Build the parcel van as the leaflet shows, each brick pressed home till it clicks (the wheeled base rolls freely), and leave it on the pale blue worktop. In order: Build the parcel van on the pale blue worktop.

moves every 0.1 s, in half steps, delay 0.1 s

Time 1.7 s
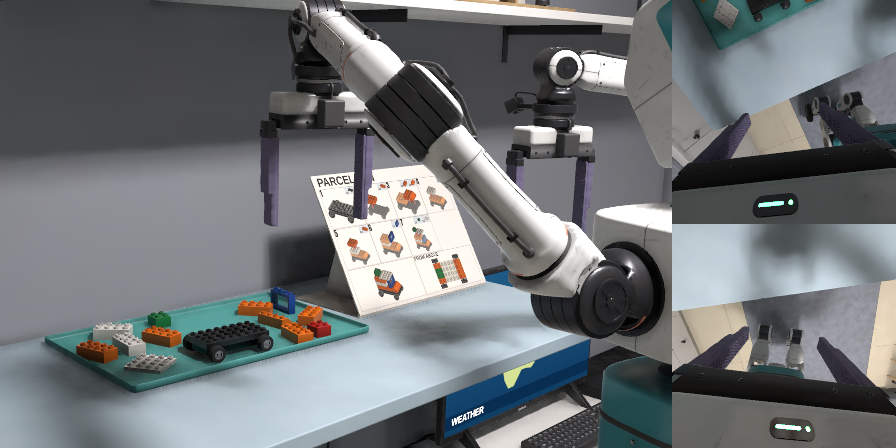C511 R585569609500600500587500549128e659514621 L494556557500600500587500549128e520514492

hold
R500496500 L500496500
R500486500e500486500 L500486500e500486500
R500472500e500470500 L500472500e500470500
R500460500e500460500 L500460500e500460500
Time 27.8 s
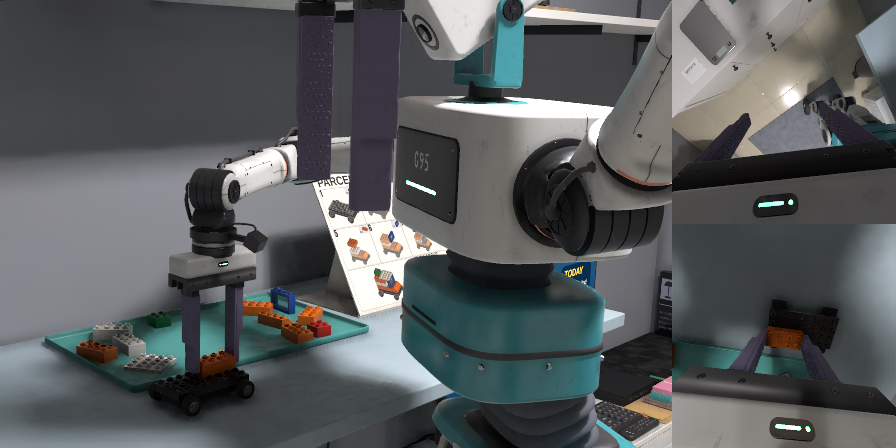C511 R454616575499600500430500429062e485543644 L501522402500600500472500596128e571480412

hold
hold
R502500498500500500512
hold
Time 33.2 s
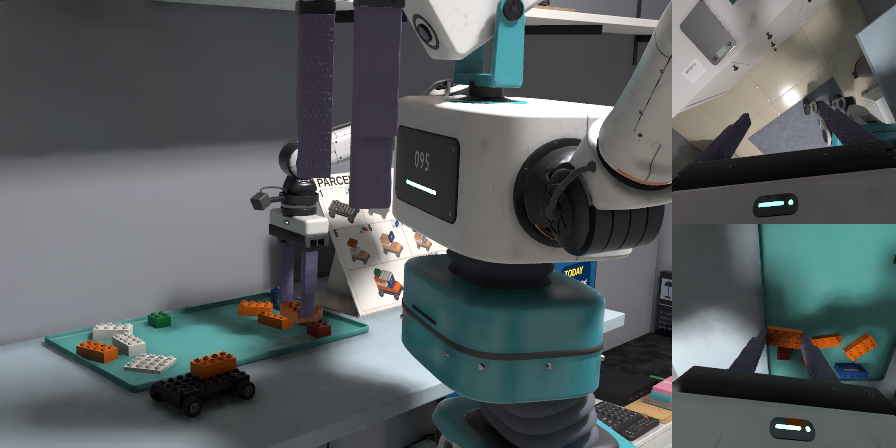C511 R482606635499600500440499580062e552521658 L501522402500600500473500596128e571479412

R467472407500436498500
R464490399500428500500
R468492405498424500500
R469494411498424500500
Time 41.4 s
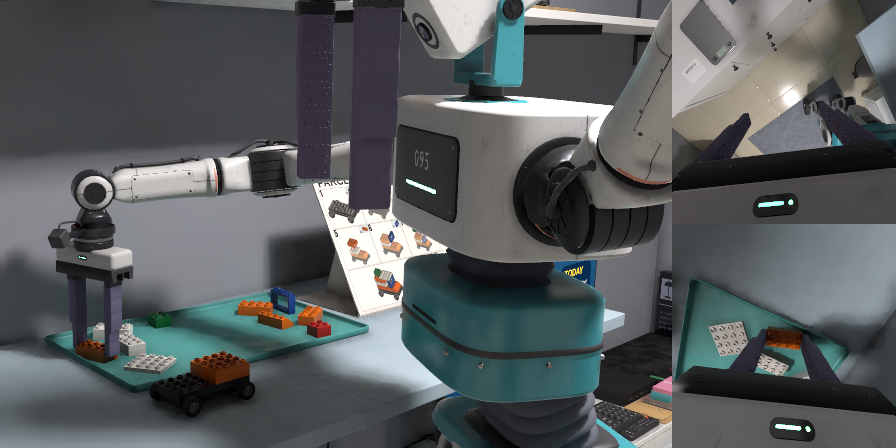C511 R402622607500600500414500551062e473548631 L501522402500600500472500596128e571480412

R500500500500500500490
R500500500500500500490
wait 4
R500470500
R504440496
R517418485500504500500
R535412467500506500500e511468520
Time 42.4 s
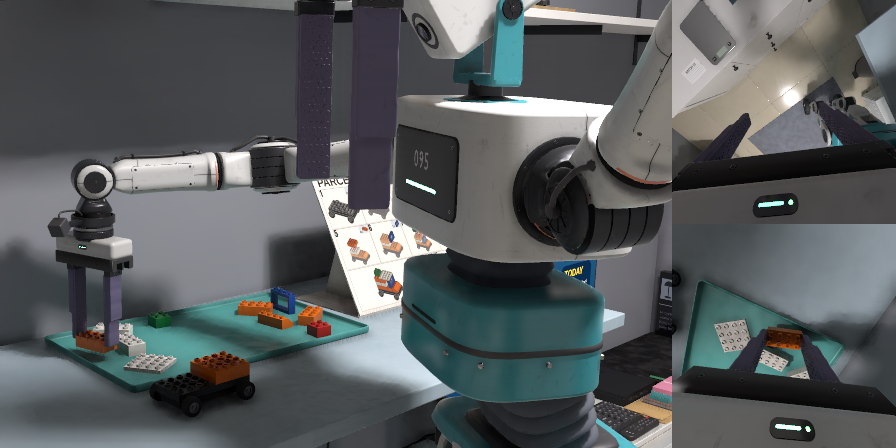C511 R402614607499600500414499551062e474544633 L501522402500600500472500596128e571480412

R560438442500508498500e519476525
R581472423500512498500e517490521
R591490413500514498500
R595494412498516496500
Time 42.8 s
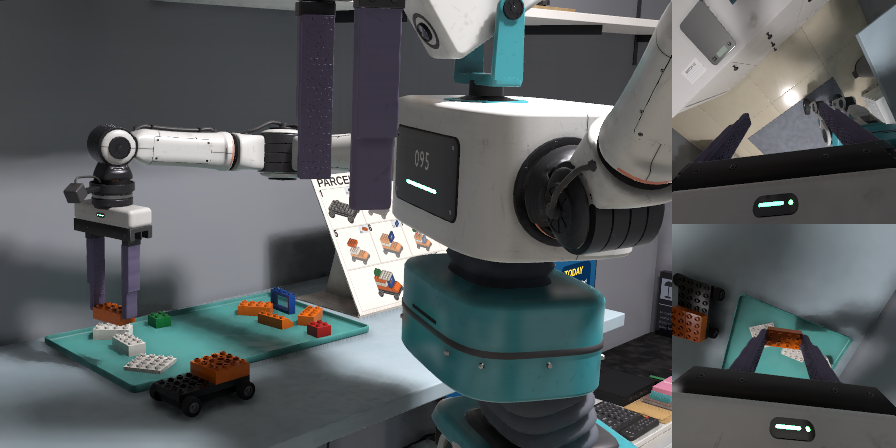C511 R416602593498600501418498558062e478541638 L501522402500600500472500596128e571480412

R595496410498516496500
R593500409498516498500
R591502411498514498500
R587506417498512496500
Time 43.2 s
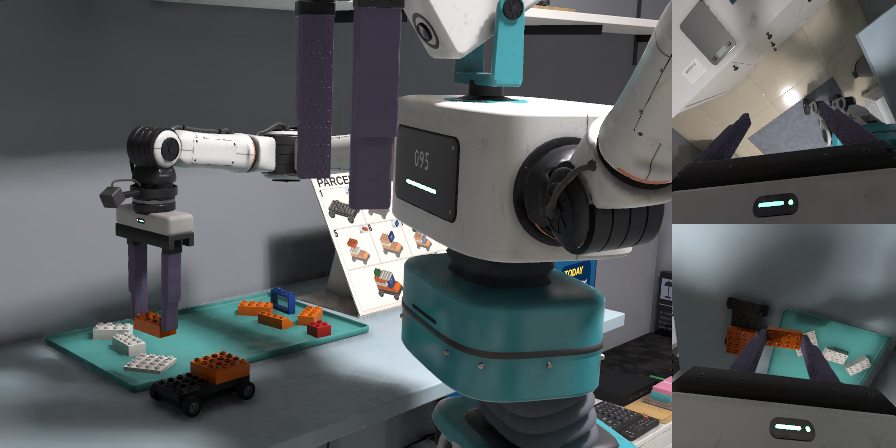C511 R437601575498600501426498567062e477543637 L501522402500600500472500596128e571479412

R562524440
R535538465498504498500e492514488
R515528485e498506496
R504510496
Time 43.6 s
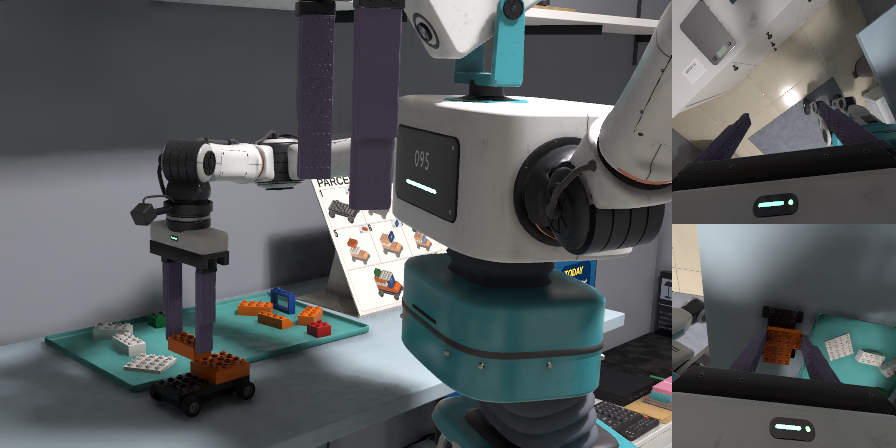C511 R449606564500600500429500571062e474546634 L501522402500600500473500596128e571479412

R500502500
hold
R500500500
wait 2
R500516500
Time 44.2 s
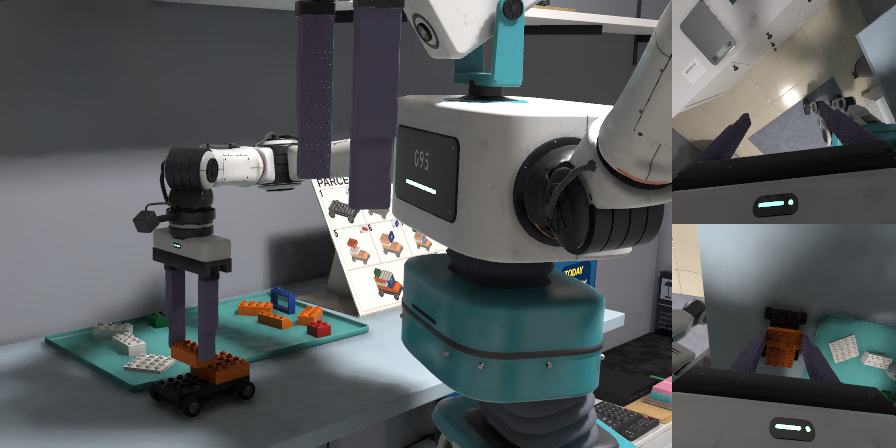C511 R449607564500600500429500571062e475546634 L501522402500600500472500596128e571480412

R502530500
R504532502
R504526502
R502514502
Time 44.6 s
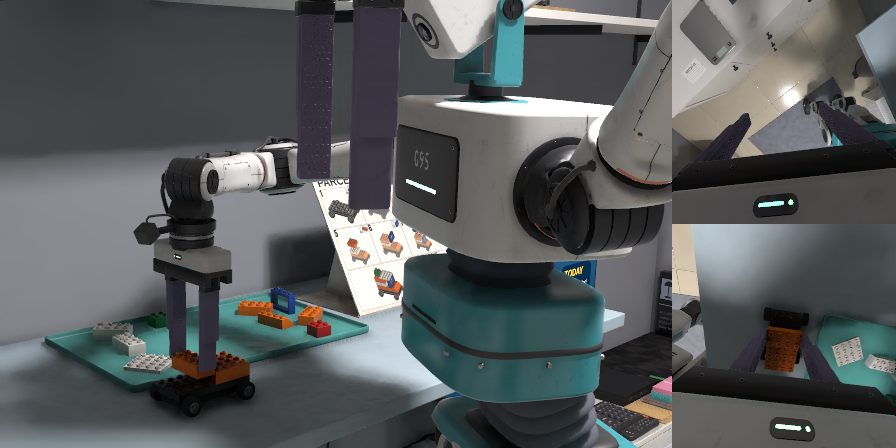C511 R449612564500600500429500571062e475548634 L501522402500600500472500596128e571480412

R500504500
hold
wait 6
R500502500
R500506500
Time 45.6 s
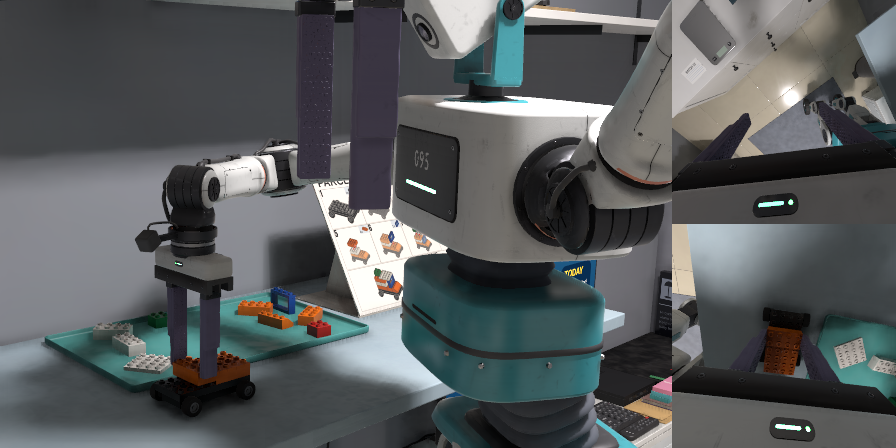C511 R449614564500600500429500571062e476548634 L501522402500600500472500596128e571480412

R502510502
R504512502
R504516502
R506520502
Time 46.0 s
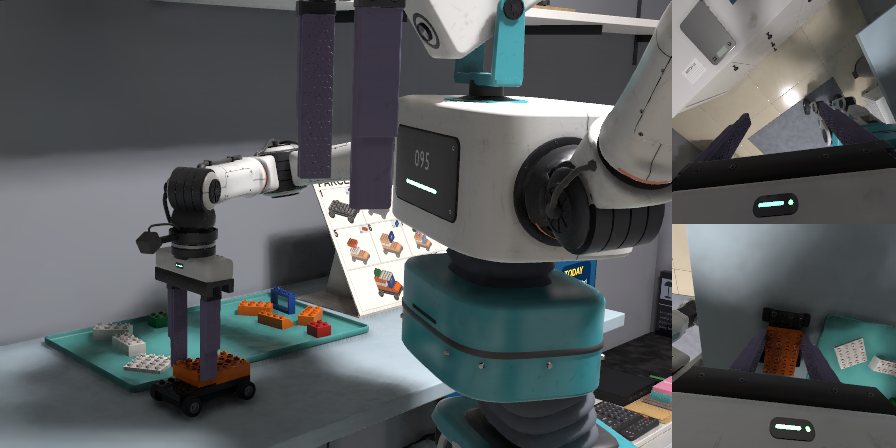C511 R449614564499600500429499571062e476548635 L501522402500600500472500596128e571479412

R508524502
R510528502
R510530502
R510532502
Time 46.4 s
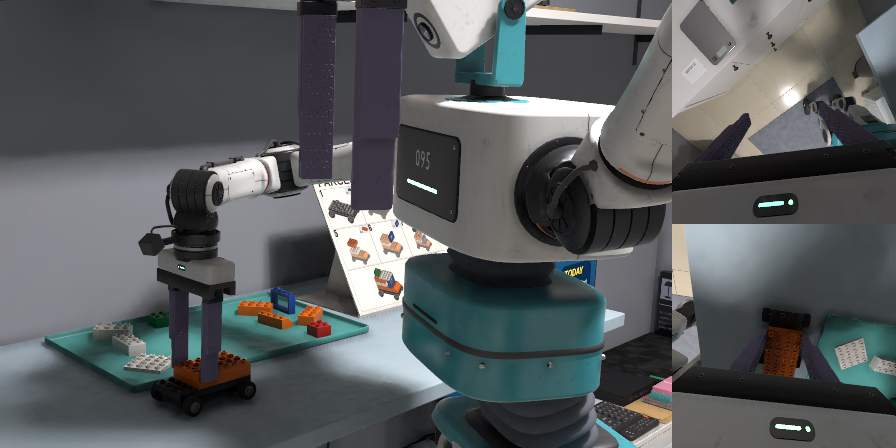C511 R450615564498600500429499571062e476548635 L501522402500600500472500596128e571480412

R498502500500500500500
R498500498500500498500
hold
hold
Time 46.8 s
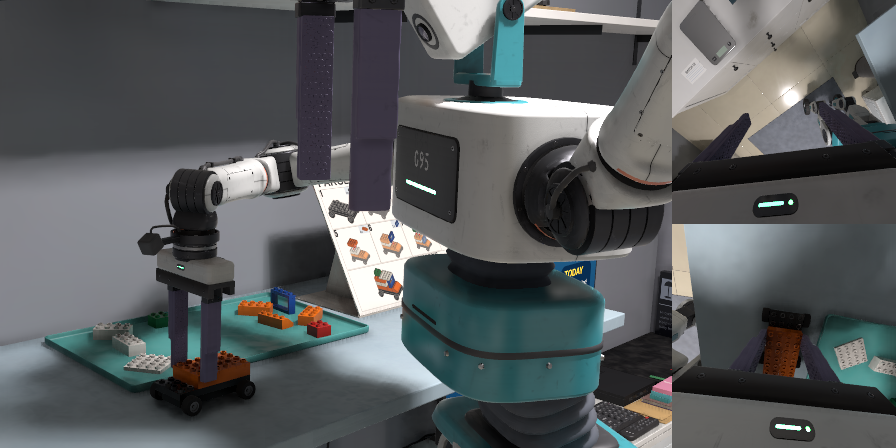C511 R449615564499600500429499571062e476549635 L501522402500600500472500596128e571480412

hold
hold
R500500500500500498512
hold
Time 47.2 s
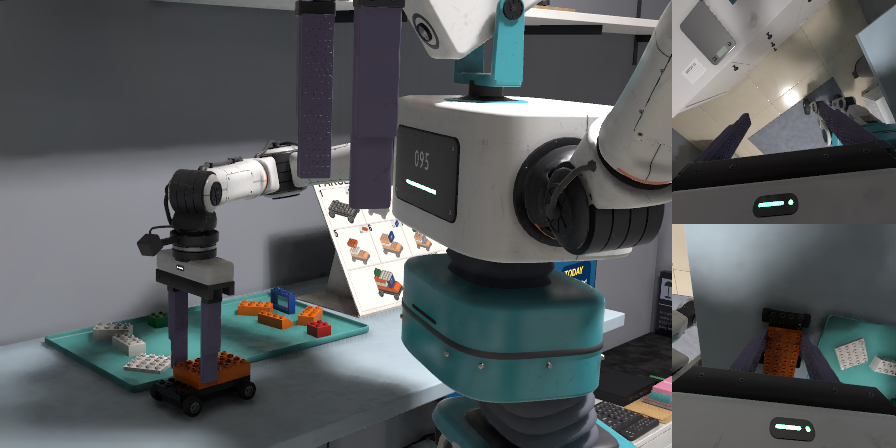C511 R449615564499600500429500571062e476549635 L501522402500600500472500596128e571480412

hold
hold
hold
hold
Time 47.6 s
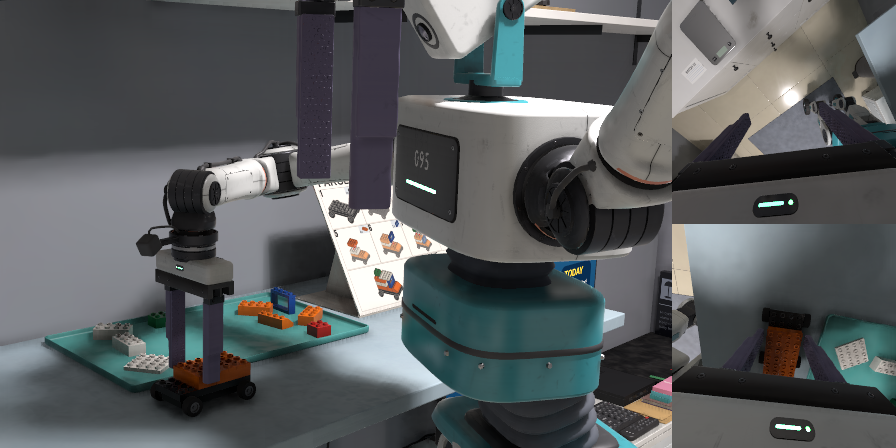C511 R449615564500600500429500571074e476549635 L501522402500600500472500596128e571480412

R500496500
R502474502
R504450510500506500504
R512446544502528500500
